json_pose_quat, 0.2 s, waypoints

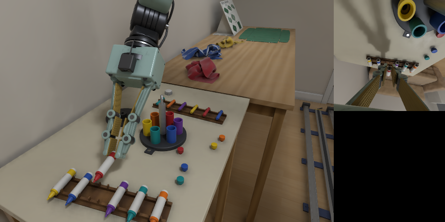R 784 136 83, -10 69 -71, -99 -16 -1, 16. Camera 497 432 407, 40 -77 -50, -89 -45 -2
{"arm": {"position": [0.784, 0.136, 0.083], "rotation": [0.248, -0.705, 0.600, 0.285], "gripper": 0.016}}

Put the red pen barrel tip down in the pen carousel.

{"arm": {"position": [0.780, 0.101, 0.115], "rotation": [0.247, -0.720, 0.585, 0.281], "gripper": 0.008}}
